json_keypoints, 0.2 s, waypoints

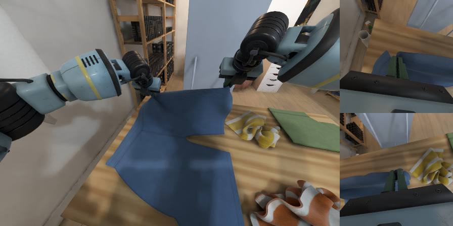R 651 -233 515, 57 -12 -82, -21 -98 0, 8. L 720 82 428, 56 -12 -82, -23 -97 -1, 4. Base. Head 0 40. Camera 229 0 720, 76 0 -65, 0 -100 0
{"right": {"points": [583.0, -219.3, 612.9, 653.7, -219.6, 514.9, 647.9, -247.1, 514.9]}, "left": {"points": [653.2, 97.0, 526.5, 717.3, 70.6, 427.8, 722.8, 93.9, 428.1]}, "base": [0.0, 0.0, 0.000], "head": [0.000, 0.702]}

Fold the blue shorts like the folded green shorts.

{"right": {"points": [583.1, -219.9, 613.5, 653.6, -222.0, 515.6, 648.3, -246.8, 515.6]}, "left": {"points": [653.4, 97.0, 526.2, 718.1, 73.0, 427.5, 722.6, 92.5, 427.8]}, "base": [-8.5, 2.0, 0.000]}
